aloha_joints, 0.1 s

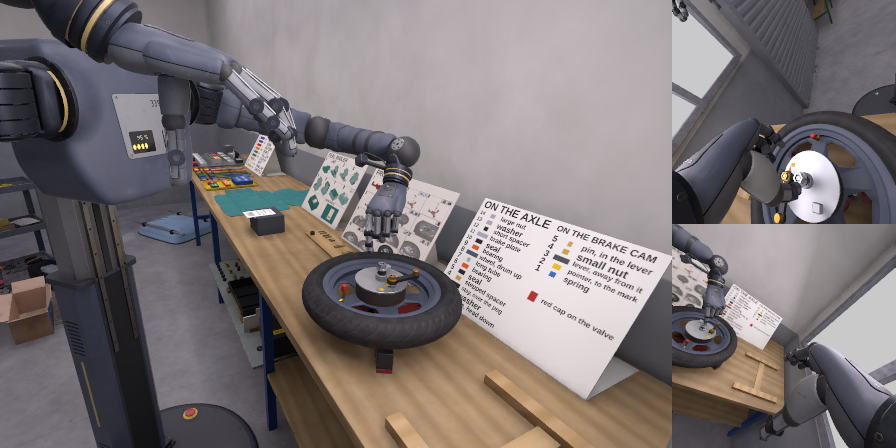R joints 86 79 -62 126 91 -59 15, 470 -241 459, 21 15 -97, 79 55 26, 96, tips 15 -11 124, 21 103 125, 4 105 126, -13 105 122, -28 103 103. L joints 68 44 -74 79 112 -73 -73, 544 182 210, 0 -4 -100, 16 99 -4, 37, tips 14 -11 124, 15 -83 126, 6 -43 74, -10 -40 66, -22 -40 59. Torso joints 807. Base. Camera 694 -568 523, -29 89 -34, 95 32 2
[1.186, 0.771, -1.283, 1.372, 1.953, -1.279, -1.276, 0.39, 0.014, -0.011, 0.124, 0.015, -0.083, 0.126, 0.006, -0.043, 0.074, -0.010, -0.040, 0.066, -0.022, -0.040, 0.059, 1.504, 1.384, -1.085, 2.200, 1.592, -1.035, 0.268, 1.00, 0.015, -0.011, 0.124, 0.021, 0.103, 0.125, 0.004, 0.105, 0.126, -0.013, 0.105, 0.122, -0.028, 0.103, 0.103, 0.807, 0.000, 0.000, 0.000]

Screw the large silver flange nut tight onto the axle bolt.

[1.224, 0.845, -1.294, 1.545, 1.965, -1.259, -1.160, 0.42, 0.015, -0.009, 0.124, 0.014, -0.085, 0.126, 0.006, -0.043, 0.074, -0.010, -0.040, 0.065, -0.022, -0.040, 0.059, 1.503, 1.384, -1.086, 2.199, 1.591, -1.034, 0.267, 1.00, 0.015, -0.011, 0.123, 0.021, 0.105, 0.125, 0.004, 0.105, 0.126, -0.013, 0.106, 0.122, -0.027, 0.103, 0.103, 0.808, 0.000, 0.000, 0.000]
